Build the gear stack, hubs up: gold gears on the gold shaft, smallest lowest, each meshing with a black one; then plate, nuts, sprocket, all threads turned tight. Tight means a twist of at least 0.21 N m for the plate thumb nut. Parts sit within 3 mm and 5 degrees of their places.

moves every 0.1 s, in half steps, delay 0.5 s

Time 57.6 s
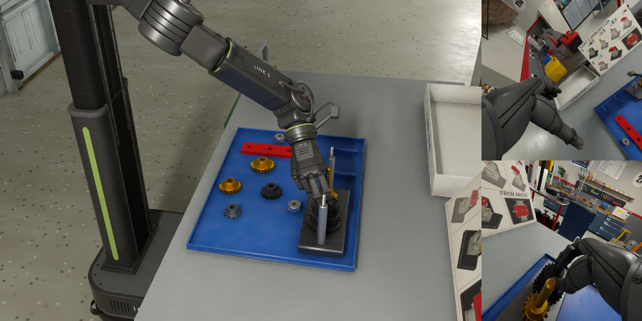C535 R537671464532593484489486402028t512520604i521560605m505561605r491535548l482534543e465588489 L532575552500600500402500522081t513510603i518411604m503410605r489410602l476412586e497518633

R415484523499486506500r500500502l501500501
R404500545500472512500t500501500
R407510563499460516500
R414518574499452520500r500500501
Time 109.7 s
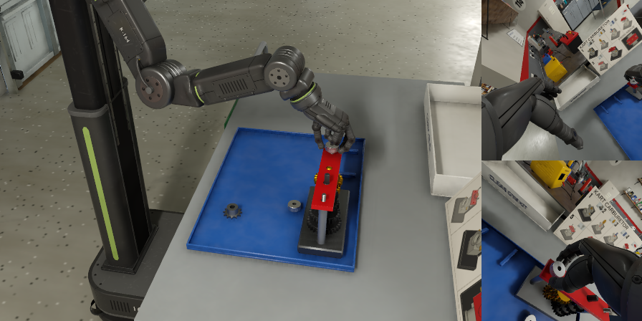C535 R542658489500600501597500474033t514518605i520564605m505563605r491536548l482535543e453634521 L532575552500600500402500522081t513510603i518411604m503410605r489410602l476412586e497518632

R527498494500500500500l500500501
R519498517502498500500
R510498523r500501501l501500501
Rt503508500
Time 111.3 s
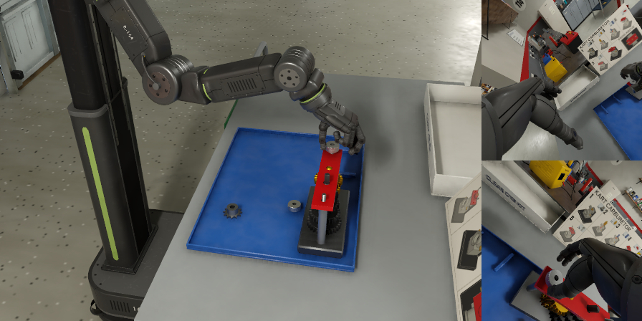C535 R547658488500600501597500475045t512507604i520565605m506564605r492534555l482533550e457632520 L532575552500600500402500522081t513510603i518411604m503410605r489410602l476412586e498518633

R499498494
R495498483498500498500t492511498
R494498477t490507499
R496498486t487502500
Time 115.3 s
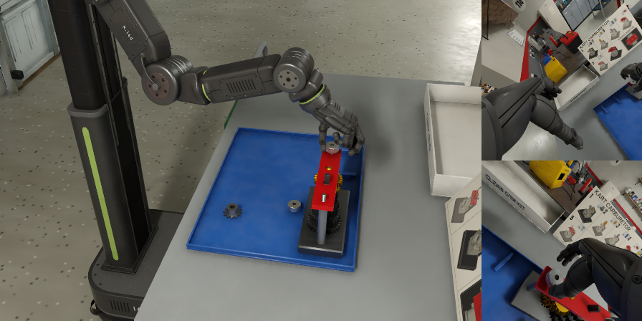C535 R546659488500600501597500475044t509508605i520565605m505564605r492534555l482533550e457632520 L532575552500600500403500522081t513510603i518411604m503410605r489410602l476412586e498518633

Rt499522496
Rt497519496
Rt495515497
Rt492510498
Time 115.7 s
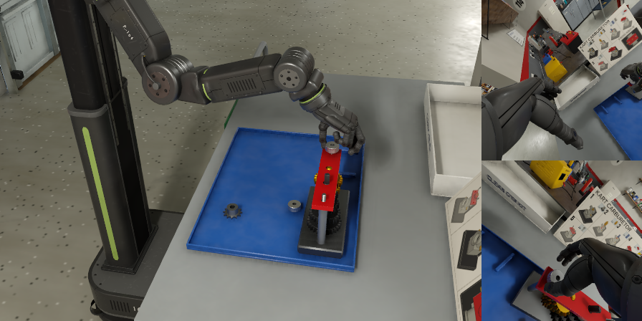C535 R547659489500600501597500475043t519509605i520565605m505564605r492534555l482533550e457632520 L532575552500600500402500522081t513510603i518411604m503410605r489410602l476412586e498518633

Rt489504500
Rt487500501
R495496491t486496501
R495498479498500500500t485494501
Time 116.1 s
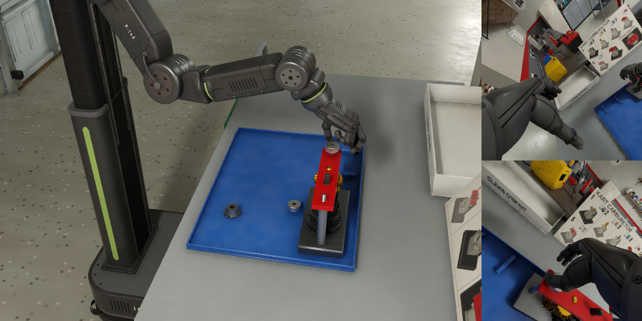C535 R548659490500600501597500475029t525523603i520565605m505564605r492534555l482533550e457632521 L532575553500600500402500522081t513510603i518411604m503410605r489410602l476412586e498518632

R494498475498502500500t483491501
R496498484t481490501
R495498491500500500500t477490500
Rt475489500
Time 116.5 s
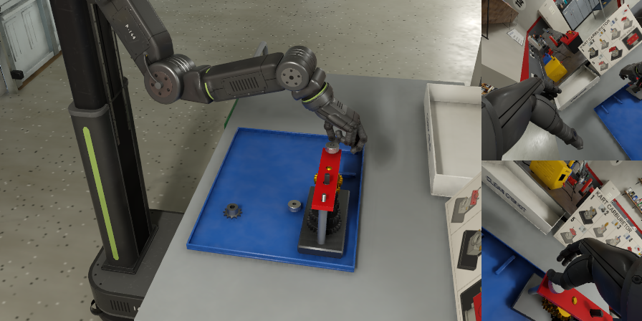C535 R548659490500600501597500475024t524528602i520565605m505564605r492534555l482533550e457632521 L532575553500600500402500522081t513510603i518411604m503410605r489410602l476412586e497518632

Rt473489499
R490500487t472488498
Rt473487498
Rt472488497
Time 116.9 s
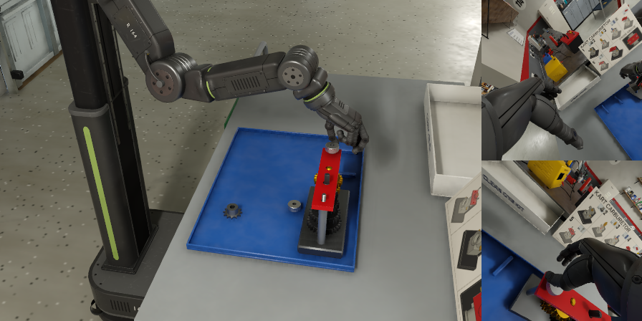C535 R549658489500600500596500473029t524523603i520565605m505564605r492534555l482533550e458631520 L533575554500600500402500522081t513510603i518411604m503410605r489410602l476412586e497518633

Rt472494496
Rt479505496
Rt504507501
Rt515507503
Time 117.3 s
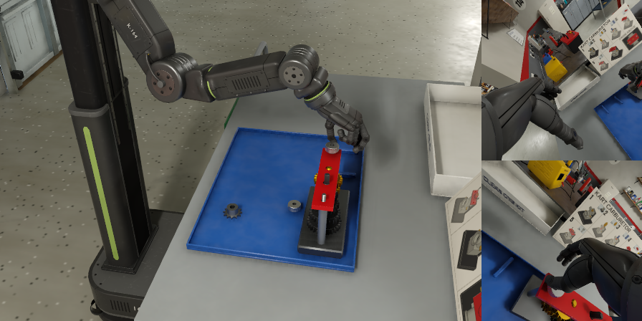C535 R549658490500600501596500473036t521516604i520565605m505564605r492534555l482533550e458631521 L533575553500600500402500522081t513510603i518411604m503410605r489410602l476412586e497518632

Rt516506503
R489496494t512504502
R478500475498498500500t512505501
R481502481t513505501
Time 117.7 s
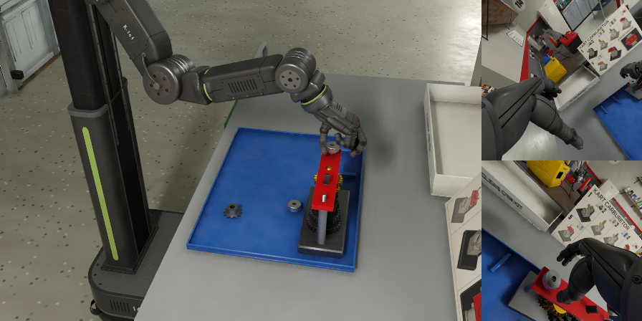C535 R547659486500600501596500473045t493507601i520565605m505564605r492534555l482533550e458631520 L531575551500600500403500522081t513510603i518411604m503410605r489410602l476412586e497518632

R493502509t509504500
R503500534t501501500
R504500540502500498500t499500500
R503498530502498498500
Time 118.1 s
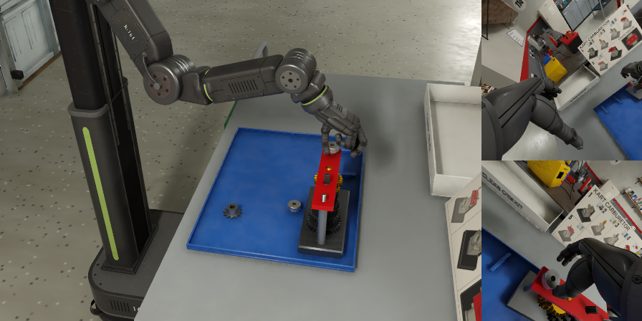C535 R547659486500600500597500474041t506511604i520565605m505564605r492534555l482533550e457631519 L532575552500600500403500522081t513510603i518411604m503410605r489410602l476412586e497518632

Rt505503500
R501498508500500500500t506505500
Rt506506500
Rt506507500
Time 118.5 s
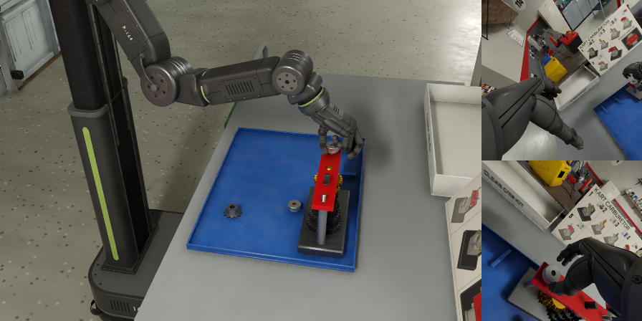C535 R546659487500600500597500475040t509512604i520565605m505564605r492534555l482533550e456632519 L532575552500600500402500522081t513510603i518411604m503410605r489410602l476412586e497518633

Rt505508500
Rt504509499
Rt503509499
Rt502509499
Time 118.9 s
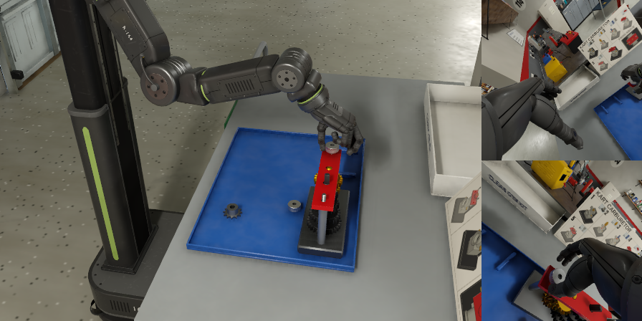C535 R546659489500600500597500476042t511510605i520565605m505564605r492534555l482533550e456633521 L532575552500600500402500522081t513510603i518411604m503410605r489410602l476412586e498518633

Rt502509499
Rt501510499
hold
R502496488500502500500t501511499
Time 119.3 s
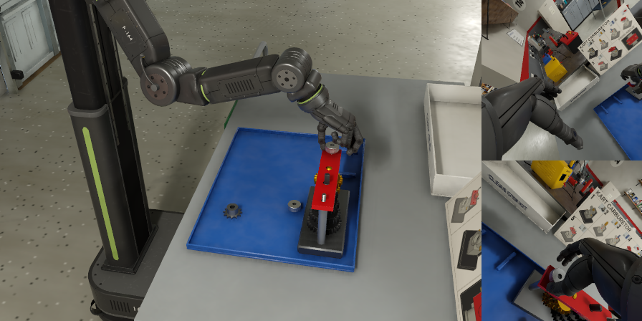C535 R546659489500600500597500475041t514511605i520565605m505564605r492534555l482533550e456633521 L532575552500600500402500522081t513510603i518411604m503410605r489410602l476412586e497518632

R504494473500504500500t500511499
R508494485t499512499
R508494499t496514498
Rt497516498
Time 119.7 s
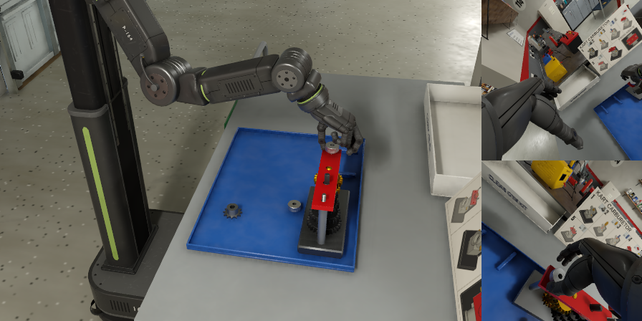C535 R546659489500600500597500475041t514511605i520565605m505564605r492534555l482533550e456633521 L532575552500600500402500522081t513510603i518411604m503410605r489410602l476412586e498518632

Rt498518498
Rt499519497
Rt500520497
Rt502520497
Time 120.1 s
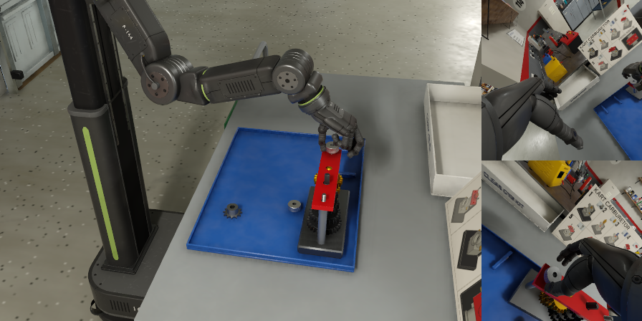C535 R546659487500600501597500474044t515508605i520565605m505564605r492534555l482533550e457632520 L532575552500600500402500522081t513510603i518411604m503410605r489410602l476412586e498518632

Rt504520497
Rt506520497
hold
Rt508519497
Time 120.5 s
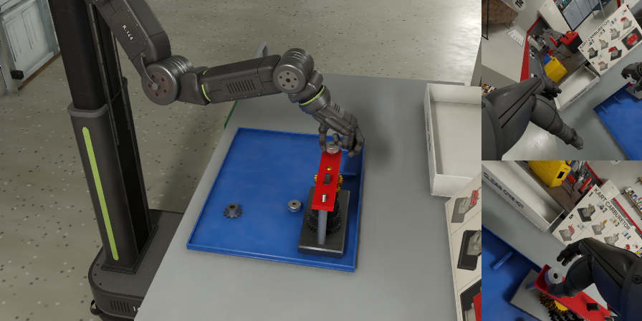C535 R546659487500600501597500474043t510509605i520565605m505564605r492534555l482533550e457632520 L532575552500600500402500522081t513510603i518411604m503410605r489410602l476412586e498518632

Rt509519497
Rt510519497
Rt511516497i499503500m500503500
Rt512511499i499508500m500508500
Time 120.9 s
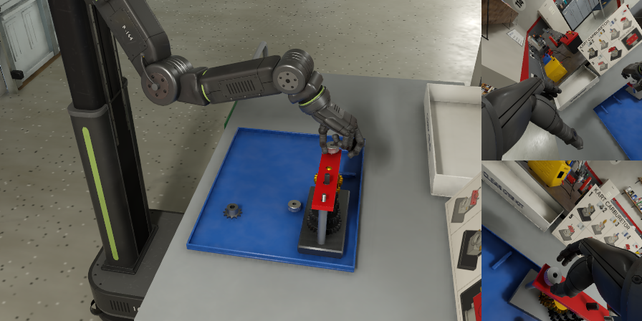C535 R546659487500600500597500474040t507512604i520565605m505564605r492534555l482533550e457632520 L532575552500600500403500522081t513510603i518411604m503410605r489410602l476412586e498518632

Rt512509499
Rt513509499i500505500
Rt513508499
hold
Rt512509499
hold
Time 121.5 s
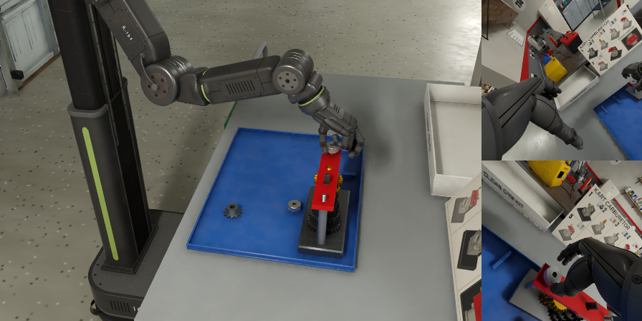C535 R546659486500600500597500474043t509512604i520568605m506568605r492534555l482533550e457632520 L532575552500600500403500522081t513510603i518411604m503410605r489410602l476412586e498518633

R503492504t506510499
R500480502
R498464500t501510499
R496450499t500510499
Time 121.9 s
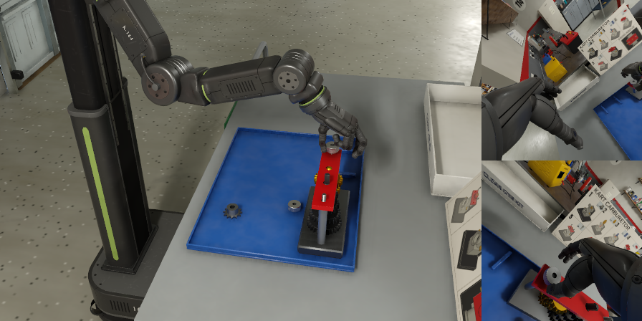C535 R546659487500600500597500474052t514508605i520572605m506572605r492534555l482533550e457632520 L532575552500600500402500522081t513510603i518411604m503410605r489410602l476412586e498518633

R496444499500500500500t496509500
R498448500t493497501
R498456500t492492501
R498472502t494491500
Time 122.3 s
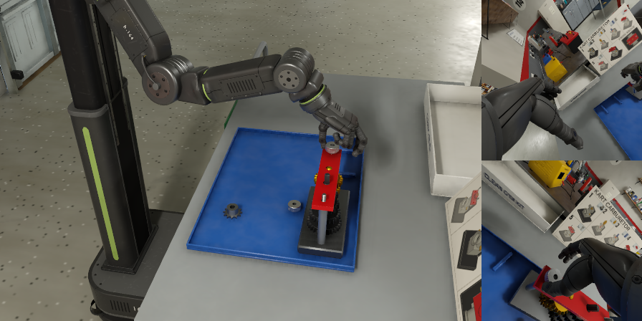C535 R546658487500600500597500474053t521507604i520573605m506572605r492534555l482533550e457632520 L532575552500600500402500522081t513510603i518411604m503410605r489410602l476412586e498518633

R498488502
hold
hold
R498496502500498500500
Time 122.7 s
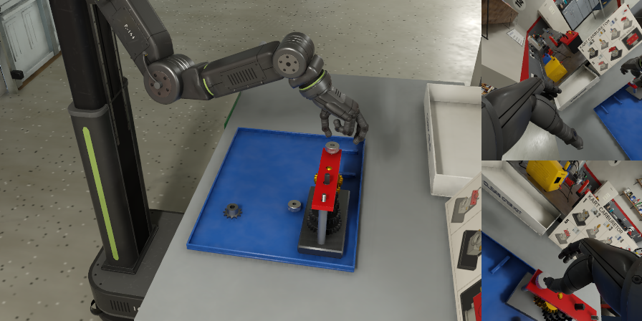C535 R546649487500600500597500474045t518515604i520573605m506572605r492534555l482533550e458630518 L532575552500600500402500522081t513510603i518411604m503410605r489410602l476412586e497518632

R501496506500496498500
R508492513497488496500
R518488526495476493500
R530482536492464489500e506490487
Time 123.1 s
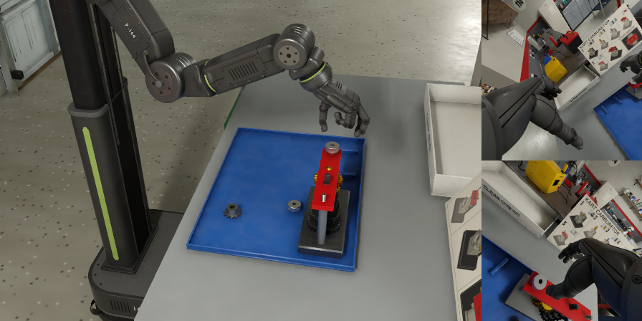C535 R546646487500600500597500474054t513506604i520573605m506572605r492534555l482533550e459629518 L532575552500600500402500522081t513510603i518411604m503410605r489410602l476412586e497518632

R540476550489452483500e505486481
R544472560486442478500e504482475
R548470574486434474500e504480475
R547468584483426468500e506476471
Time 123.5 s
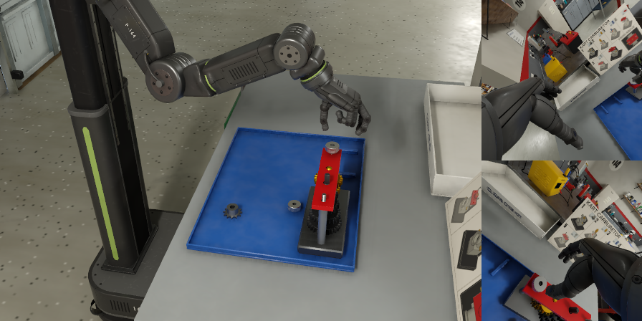C535 R547646488501600500598499479054t513506604i520573605m506572605r492534555l482533550e459629518 L532575552500600500402500522081t513510603i518411604m503410605r489410602l476412586e497518632

R544468590482422464500e505474467
R537470593484422460500e502470463
R530474590485426456500e502468461
R523478583489432453500e500466460
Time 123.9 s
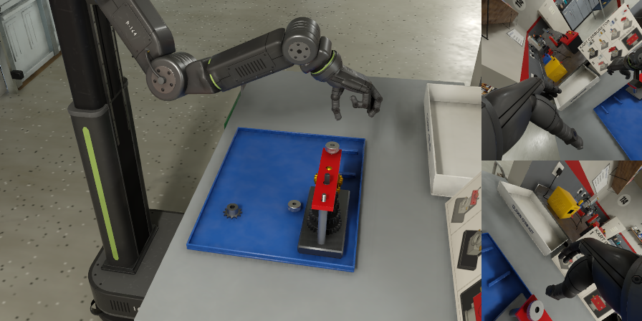C535 R555642496513599494599488510054t513506604i520573605m506572605r492534555l482533550e460627515 L532575552500600500402500522081t513510603i518411604m503410605r489410602l476412586e497518632

R517478570492442451500e498464460
R514478552496456450500e496462458
R515476532503472451500e494460458
R517474505507490454500e494460460
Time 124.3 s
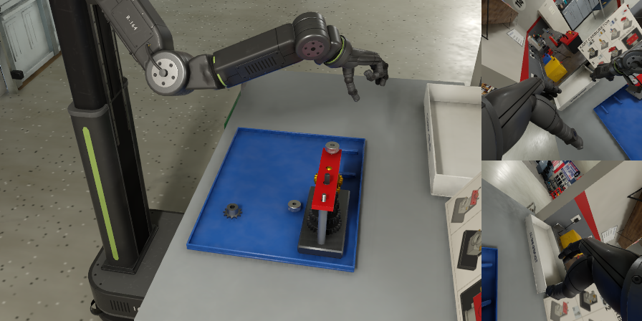C535 R564636512537593495578472556054t513506604i520573605m505572605r492534555l482533550e461623509 L532575552500600500402500522081t513510603i518411604m503410605r489410602l476412586e497518632

R519472479512510460500e490460463
R522464458519528469500e491462465
R523452442529544479500e491464469
R524446434541554492500e492464473
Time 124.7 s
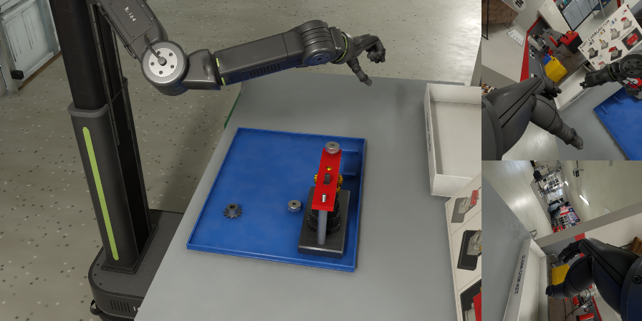C535 R569632525563577507543458580054t513506604i520573605m506572605r492534555l482533550e460616501 L532575552500600500402500522081t513510603i518411604m503410605r489410602l476412586e497518632

R517454427549560504500
R504478424551562516500e490464475
R491504427547562529500e490466477
R475532433543558540500e491468479
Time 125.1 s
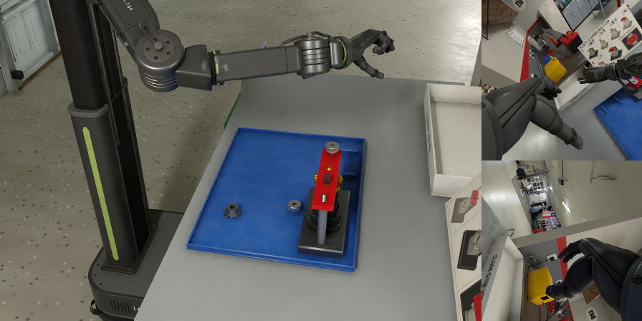C535 R574625520580560507537442572054t513506604i520573605m506572605r492534555l482533550e458609494 L532575552500600500402500522081t513510603i518411604m503410605r489410602l476412586e497518632

R461554443538552551500e491472483
R447566456535546555500
R433572470531540558500
R424568477525532559500
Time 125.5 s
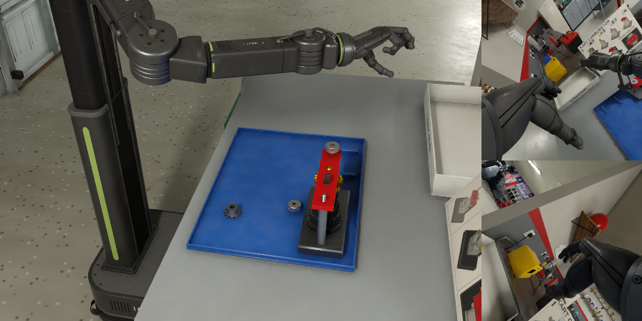C535 R577619506578563495560428534054t513506604i520573605m506572605r492534555l482533550e456601488 L532575552500600500402500522081t513510603i518411604m503410605r489410602l476412586e497518633

R418562482519524558500
R419552484514516552500
R423540486511512547500
R431528488508506539500
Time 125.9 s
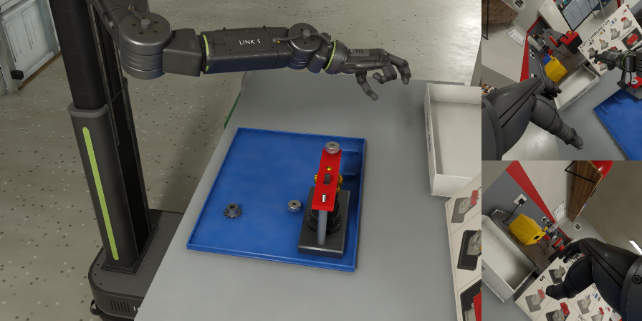C535 R569630495552585491585447494054t513506604i520573605m506572605r492534555l482533550e453596485 L532575552500600500402500522081t513510603i518411604m503410605r489410602l476412586e497518633

R444518491505504532500
R461510494503502522500
R477504497502500512500
hold
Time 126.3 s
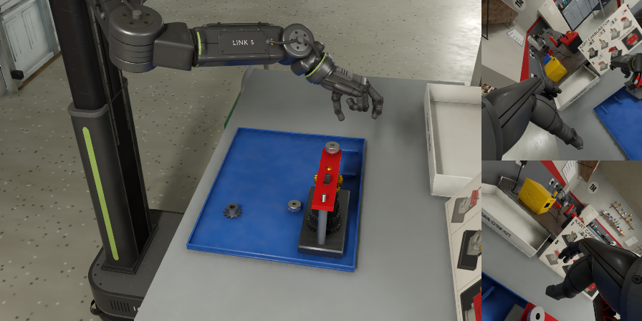C535 R553642491519598497595480476054t513506604i520573605m506572605r492534555l482533550e450591481 L532575552500600500402500522081t513510603i518411604m503410605r489410602l476412586e497518633

hold
hold
R499516504t500506500i500496500m500496500
R499534504m500495500
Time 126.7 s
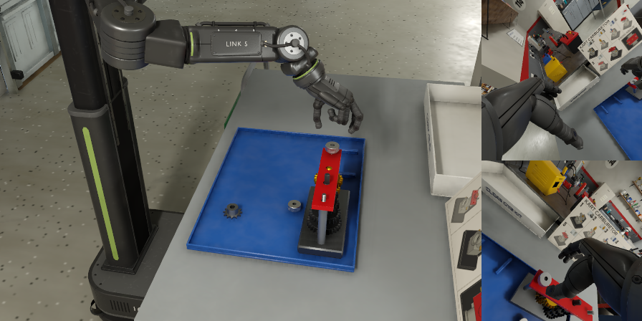C535 R543646489501600500596499473054t513506604i520573605m506572605r492534555l482533550e447589480 L532575552500600500402500522081t513510603i518411604m503410605r489410602l476412586e497518633

R499546504t500506500i500496500m500495500
R498546502t500504500i500495500m500495500
R498540502i500498500m500499500
R496532503t501511499i500495499m500495499r500500499l500501499
R496520503t500501500i500499500m500499500r500500501l501500500
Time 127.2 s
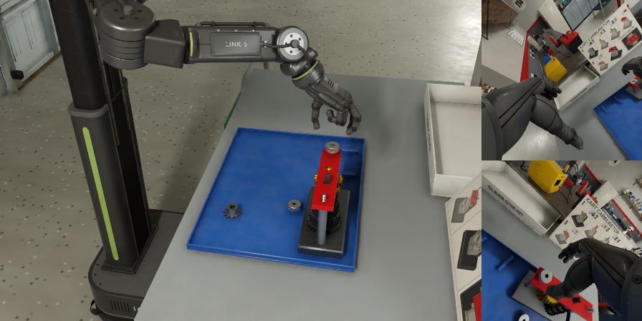C535 R543647489500600500596500474052t513507604i520572605m505572605r492534555l482533550e447589480 L532575552500600500402500522081t513510603i518411604m503410605r489410602l476412586e497518633

Rt500508499i500494499m500494499r500500499l500500499
Rt499495500i500501500m500501500r500500501l500500501
Ri500501500
Rt500495501m500503501
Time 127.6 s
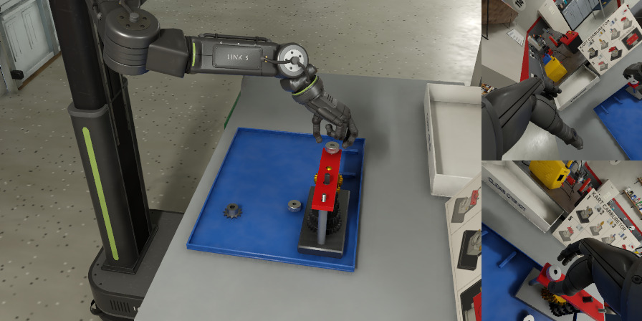C535 R543655489500600500596500474040t513513604i520566606m505566605r492534555l482533550e448593481 L532575552500600500402500522081t513510603i518411604m503410605r489410602l476412586e497518633

R502496500
R512496486e519496505
R522496474e526494508
R523498492
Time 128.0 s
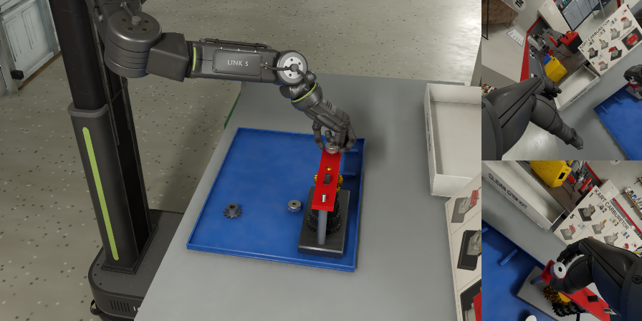C535 R543658489500600500596500474030t513519604i520562605m505562605r492534555l482533550e448594481 L532575552500600500402500522081t513510603i518411604m503410605r489410602l476412586e497518633

R519498521
R513498543
R504498552t503507500
R481498545t505509500
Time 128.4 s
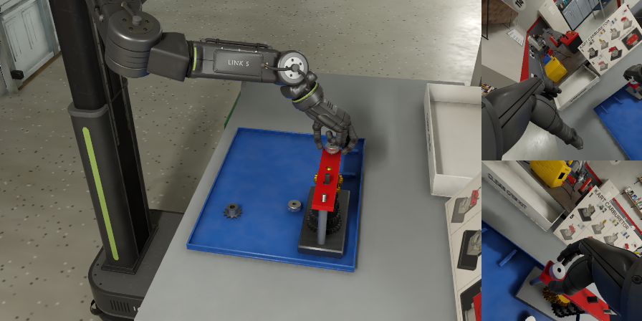C535 R543658488500600500597500474038t513514605i520565605m505565605r492534556l482533551e449593482 L532575552500600500402500522081t513510603i518411604m503410605r489410602l476412586e497518633

R457498533t504508499
R448498506t501501500
R457498482
R470498466t499498500
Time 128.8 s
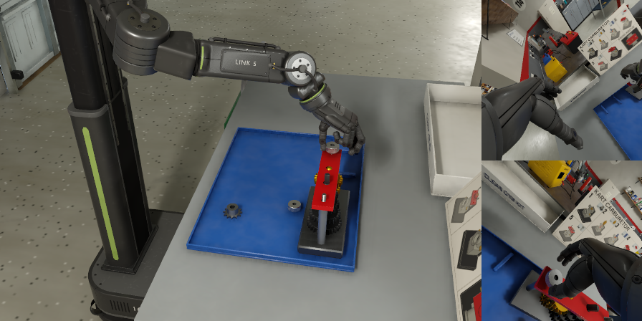C535 R547658489500600500596500474045t508507605i520565605m505565605r492534556l482533551e453594483 L532575552500600500403500522081t513510603i518411604m503410605r489410602l476412586e497518633

R479500457
R483500454m498490498
R487500455m498488498
R505500465i498491500m499492498
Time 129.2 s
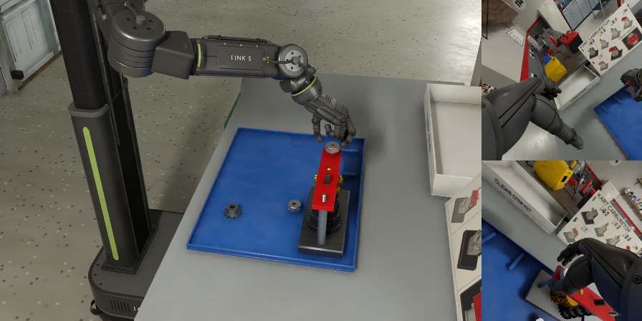C535 R542658495500600500596500474036t514516604i520565605m505565605r492534556l482533551e448594481 L532575552500600500402500522081t513510603i518411604m503410605r489410602l476412586e497518633

R529498479i498490500m500499500
R544498499i500497500m500503501
R547498515i500501500
R533500531
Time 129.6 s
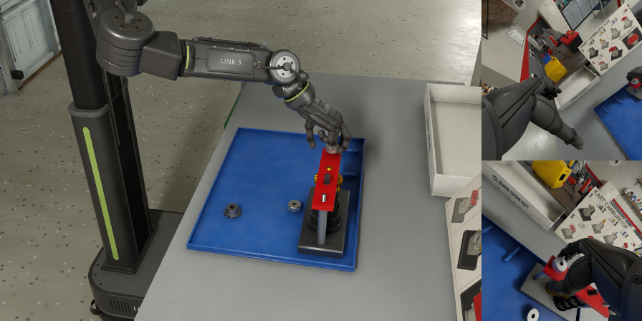C535 R539658489500600500597500474043t513515604i522572605m506569606r492534556l482533551e444592479 L533575552500600500402500522081t513510603i518411604m503410605r489410602l476412586e497518633

R521498541e528504514
R510496549e520502511
R502496554t507504501e515502508
R481496549t510508501
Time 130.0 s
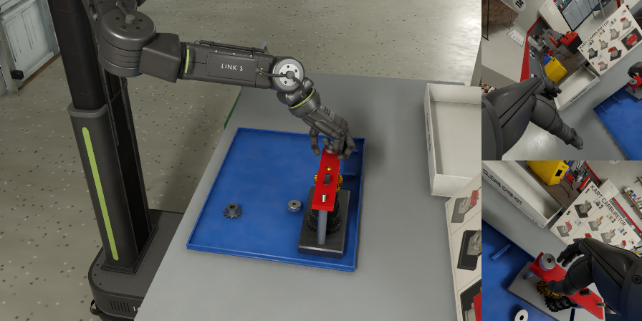C535 R542658483500600501597500474036t513515604i519562605m505563605r492534556l482533551e448593481 L531575552500600500403500522081t513510603i518411604m503410605r489410602l476412586e497518633

R457498533
R448500506t501502500
R457498482t498499500
R468498464
